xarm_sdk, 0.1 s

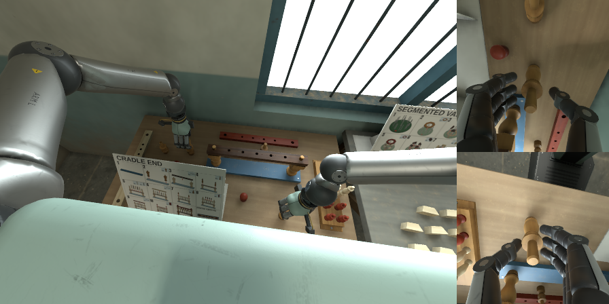R 293 -210 844, -1 4 -100, -25 97 4, 32, tips 0 -27 145, 23 20 147, 0 23 148, -23 19 147. L 557 269 844, -4 -1 -100, 100 0 -4, 54, tips 0 37 145, 23 -35 147, 0 -35 147, -23 -35 147. Base. Head 8 60. Camera 121 9 1543, 49 7 -87, 14 -99 0
right.set_servo_cartesian([292.7, -210.1, 844.1, 177.7, -0.3, -165.3])
right.set_gripper_position(219)
right.move_thumb(0.0, -27.1, 145.0)
right.move_index(23.0, 20.3, 147.1)
right.move_middle(0.0, 23.0, 148.1)
right.move_ring(-23.0, 19.4, 147.3)
left.set_servo_cartesian([556.9, 269.0, 843.5, -177.9, 0.4, 90.3])
left.set_gripper_position(367)
left.move_thumb(0.0, 37.0, 145.3)
left.move_index(23.0, -34.8, 147.0)
left.move_middle(0.0, -35.1, 146.8)
left.move_ring(-23.0, -34.9, 146.7)
base.move(0.0, 0.0, 0.0)
head.move(7.8, 60.1)

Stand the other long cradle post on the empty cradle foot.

right.set_servo_cartesian([292.9, -210.1, 843.9, 177.8, -0.3, -165.3])
right.set_gripper_position(118)
right.move_thumb(0.0, -25.4, 144.9)
right.move_index(23.0, 14.3, 146.6)
right.move_middle(0.0, 17.9, 146.8)
right.move_ring(-23.0, 12.9, 146.4)
left.set_servo_cartesian([557.0, 268.9, 843.4, -177.9, 0.4, 90.3])
left.set_gripper_position(343)
left.move_thumb(0.0, 31.3, 145.3)
left.move_index(23.0, -31.1, 147.0)
left.move_middle(0.0, -31.5, 146.8)
left.move_ring(-23.0, -31.2, 146.7)
base.move(0.1, 0.0, 0.0)
